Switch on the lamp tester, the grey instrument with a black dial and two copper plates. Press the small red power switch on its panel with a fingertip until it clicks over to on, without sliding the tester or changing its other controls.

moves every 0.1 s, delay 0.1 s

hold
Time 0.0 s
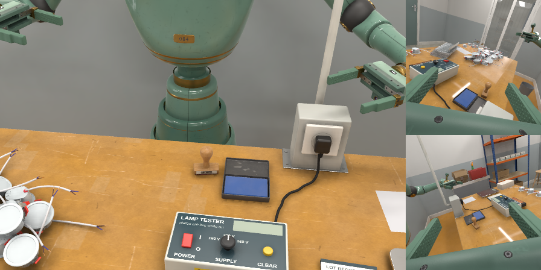C536 R410591478592507461460500408110e375608567 L573612447406507466465496594110e603603535

R500499500 L500499500
hold
Re499503499 Le501503501
R500499501e499506499 Le502506501
Re498507498 Le502507502
Re498508498 Le502508501
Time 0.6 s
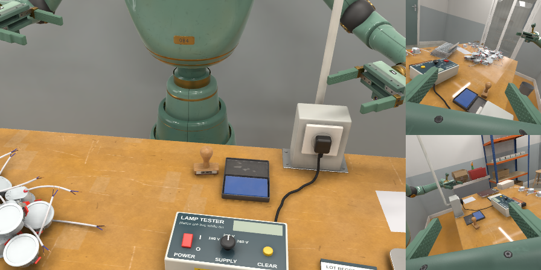C536 R410591478592507461460500408110e375610566 L573612447406507465465496594110e603604536

Re498509497 L500498501e502509501
Re497511496 Le503510501
Re496512496 L500499500e504512501
Re496513495 Le503513501
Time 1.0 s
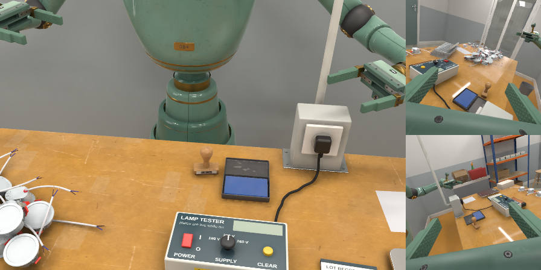C536 R410591478592507461460500408110e374614565 L573612447406507466465496594110e605608536

Re496514494 Le503514500
R500498501e496515493 Le504515500
Re495516492 Le504515500
Re495516492 L501498500e504516499
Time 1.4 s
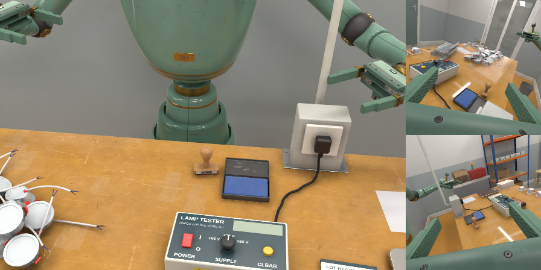C536 R410591478592507460460500408110e372620563 L573612447406508465465496594110e606614537

Re495516491 L501498500e503516499
Re495516491 Le503516498
R501499501e495516491 Le503516498
Re494515490 Le503516498
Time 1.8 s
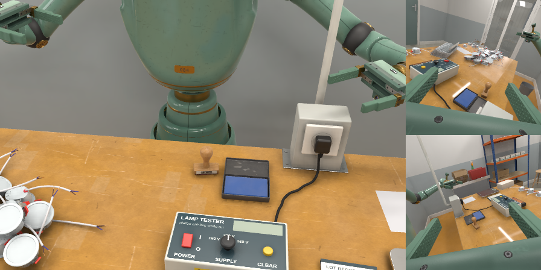C536 R410591478592507460460500408110e369628558 L573612447406508466465496594110e608622536

Re494515490 Le503516497
Re494515489 Le503516497
Re494514489 Le503516496
Re493514489 Le503516496
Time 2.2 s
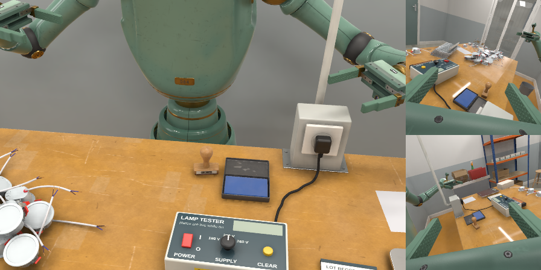C536 R410591478592507460460500408110e367633554 L573612447406508465465496594110e609628535

Re493514488 L501499500e503516495
Re493514488 Le502516495
Re493513488 Le502516495
Re493513488 Le502516494
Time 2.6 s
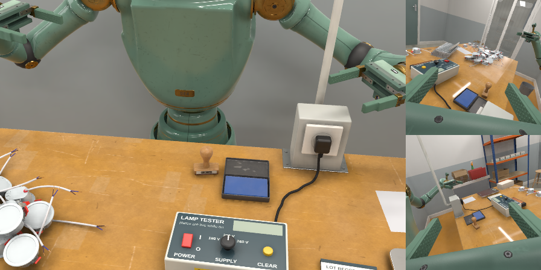C536 R410591478592507460460500408110e363639549 L573612447406508465465496594110e611634533

R500500501e493512488 L500500500e502516494
Re493511489 Le502515494
Re493510489 Le502515494
Re493510489 Le502514493
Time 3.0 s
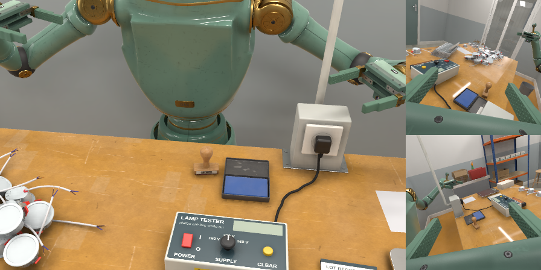C536 R410591478592508460460500408110e360644544 L573612447406508465465496594110e612641530

R500500500e493509490 L500500500e502513494
Re494507492 Le502511495
Re496506494 Le501509496
Re497505495 Le501507497
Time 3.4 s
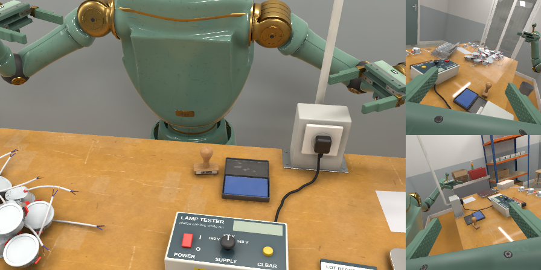C536 R410591478591507460460500408110e357647540 L573612447406508466465496594110e613646527

R500501500
Re499503498 L500501500e500504498
Le500504499
hold
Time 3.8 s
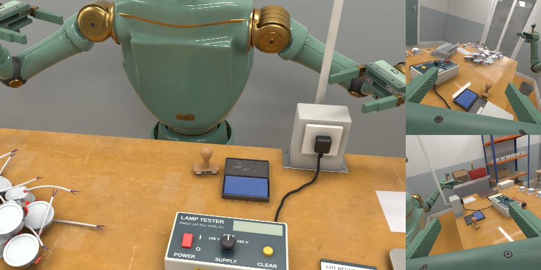C536 R410591478592507461460500408110e356648538 L573612447406507466465496594110e613649526

hold
hold
hold
hold
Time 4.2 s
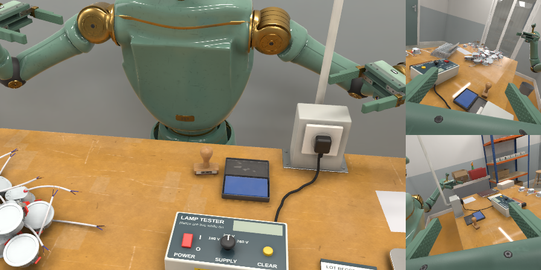C536 R410591478592507460460500408110e356648537 L573612447406507466465496594110e613649526

R508502493501502501460
R516504483503504503460
R524507473506506505460
R530508467507507506460
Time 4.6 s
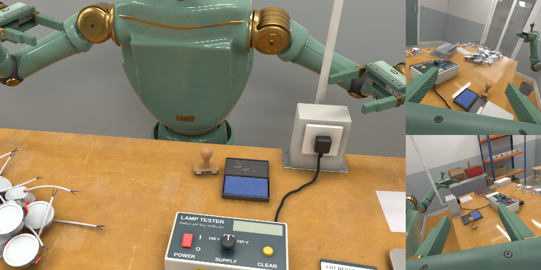C536 R414592473590511457457502410068e354646537 L573612447406507466465496594110e613649526

R530508467507508506460
R527508469507508505461
R525509470506508505500e496471477
R526509469506508505500e504487461
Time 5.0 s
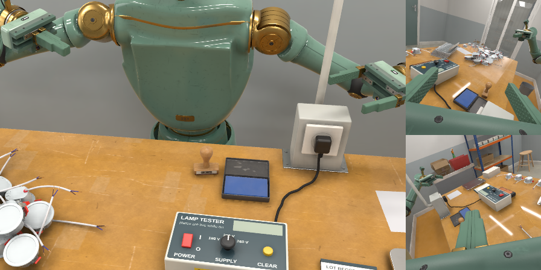C536 R427596459583525450447507415000e349629533 L573612447406507466465496594110e613649526

R529510467507508506500e511493449
R530510466507508506500
R532511464508509506500
R532512463508510507500
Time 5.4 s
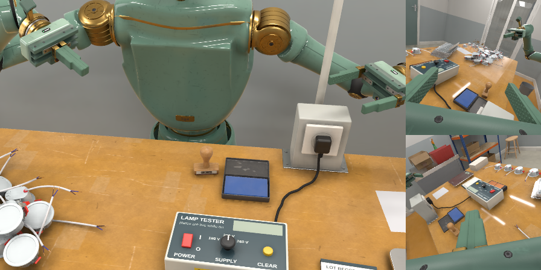C536 R440601444574537445437510423000e353625513 L573612447406508466465496594110e613649525

R532513463508509508500
R532513464508509507500
R532514464508509507500
R531515465507509507500
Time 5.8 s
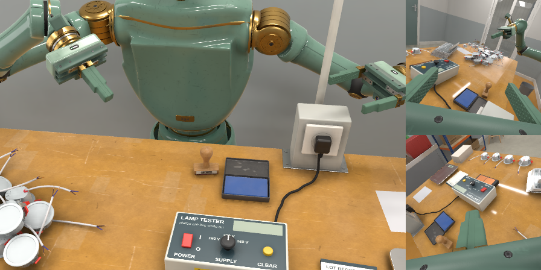C536 R454607428562552442427512433000e366619491 L573612447406508466465496594110e613649526

R530516465507510507500
R530517465508510507500
R530518465508509507500
R530520466508509507500
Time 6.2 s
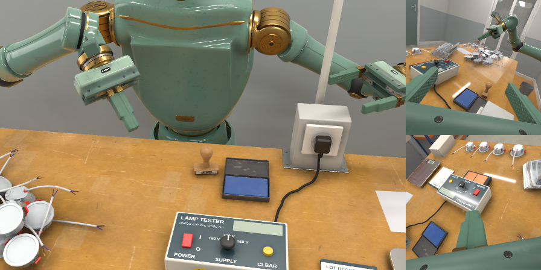C536 R468615412548565441417511445000e382613476 L573612447406508466465496594110e613649526

R529522467508509507500
R527523468507509507500
R526526468507509507500
R524530470507509507500
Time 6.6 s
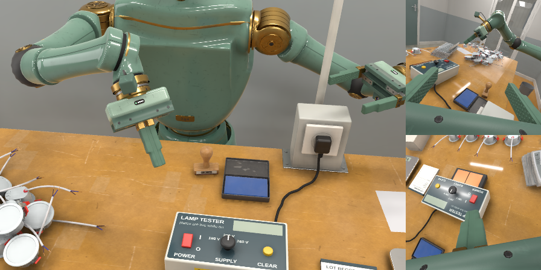C536 R480625397533577445410508457000e403607467 L573612447406508466465496594110e613649525

R521532473507508507500
R515531479506507506500
R510528486505506505500
R505522491503505504500
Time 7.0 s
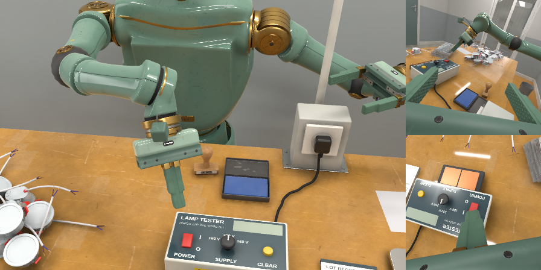C536 R489640386518586451405502469000e430607464 L573612447406508466465496594110e613649525

R502515495502503503500
hold
R500501500
hold
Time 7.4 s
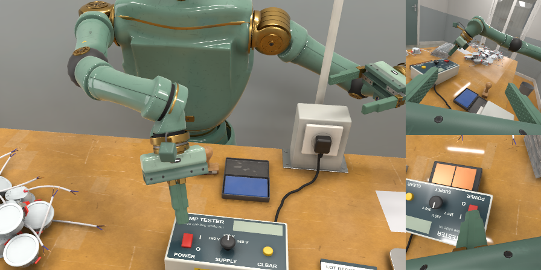C536 R489644385514587453404500471000e434608465 L573612447406507466465496594110e613649525

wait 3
R500499501
hold
hold
R500499501
R501500501
R503502501
R503503501
R503503501
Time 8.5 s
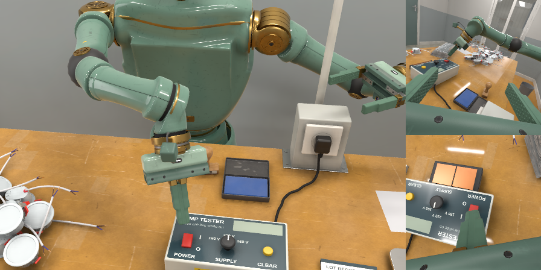C536 R490645385514587453404500471000e435608465 L573612447406507466465496594110e613649525

R503504500
R503504500
R502503501
R502503501
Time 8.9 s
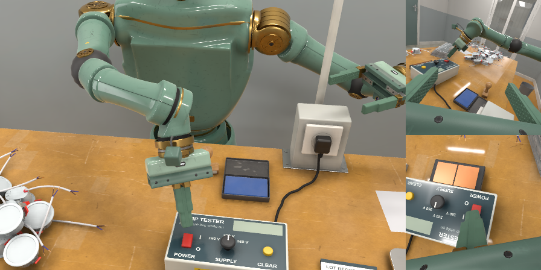C536 R491647385514587453404500471000e436609465 L573613447406507466465496594110e613649526

R501504500
R501504500
R501504501
R501504501
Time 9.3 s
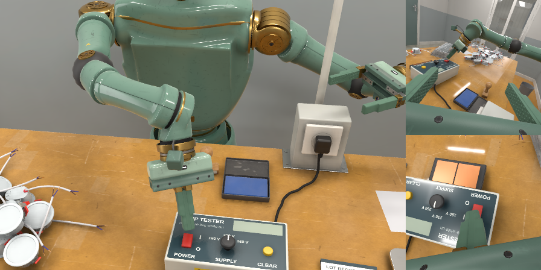C536 R492648385514587453404500471000e437610465 L573612447406507466465496594110e613649526

R500504501
R500504501
R500505501
R500505500
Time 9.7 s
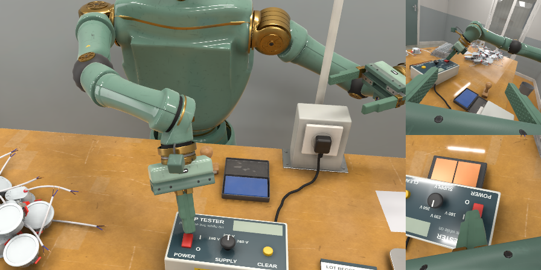C536 R492650385514587453404500471000e436611465 L573612447406507466465496594110e613649526

R500505500
R500505500
R500506500
R499506500
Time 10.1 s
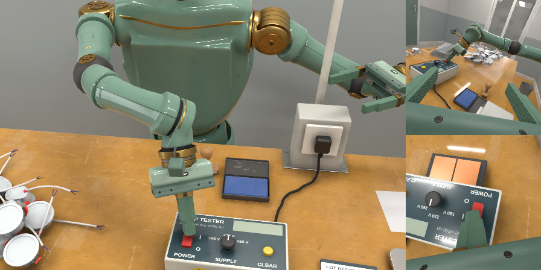C536 R492653385514587453404500471000e436612465 L573612447406507466465496594110e613649526

R500507500
R500500500
hold
hold
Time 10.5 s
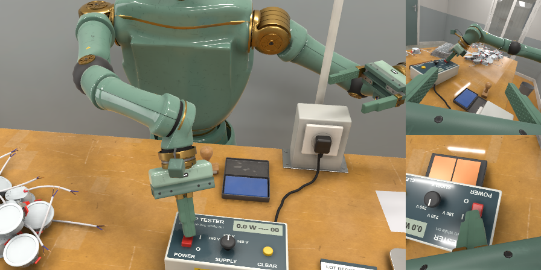C536 R492653385514587452404500471000e436613465 L573612447406507466465496594110e613649526

hold
hold
hold
R499489501
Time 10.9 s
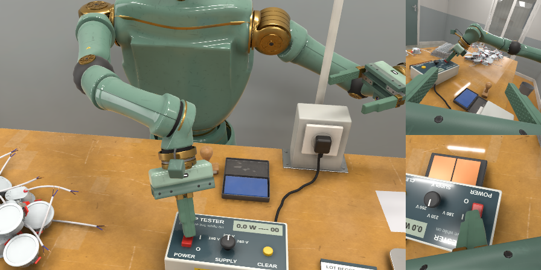C536 R492653385514587452404500471000e436612465 L573612447406507466465496594110e613649526

R499476504500500500540
R497462510500500500540
R495453517500500500540
R494453523500500500540
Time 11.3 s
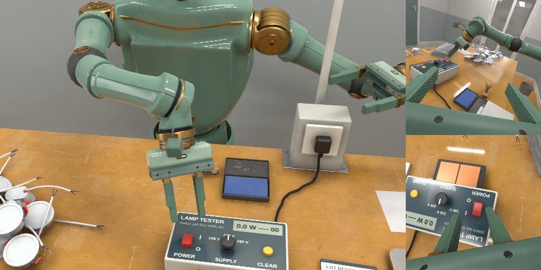C536 R491641388514587452404500471053e434607465 L573612447406507466465496594110e613649525

R492457527500500500540
R493467525500500500530
R495478519
R498489510
